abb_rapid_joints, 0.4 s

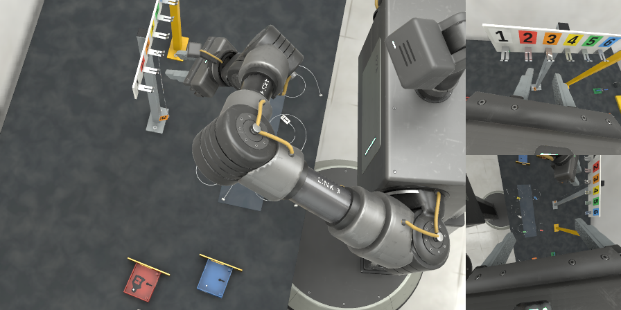R joints 11 134 42 141 -38 47 -76, 297 -232 626, 29 31 -91, 95 -4 30, 110. L joints 122 -9 -104 115 -70 -28 14, 506 -98 453, 70 -30 -65, -39 -92 0, 37. Torso joints 886. Camera 401 556 1876, -1 -31 -95, -100 -6 3
T_ROB_R: MoveAbsJ [11.1,134.1,41.8,141.2,-38.0,46.5,-76.1], vmax, fine, tool0;
T_ROB_R: g_MoveTo 110.0;
T_ROB_L: MoveAbsJ [121.9,-9.2,-104.2,114.7,-70.1,-28.0,13.6], vmax, fine, tool0;
T_ROB_L: g_MoveTo 36.5;
Set_torso [885.8];

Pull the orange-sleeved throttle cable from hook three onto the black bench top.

T_ROB_R: MoveAbsJ [11.1,134.1,41.9,141.3,-37.9,46.5,-75.9], vmax, fine, tool0;
T_ROB_L: MoveAbsJ [116.0,-14.9,-108.7,101.9,-69.5,-27.5,11.5], vmax, fine, tool0;
T_ROB_L: g_MoveTo 26.2;
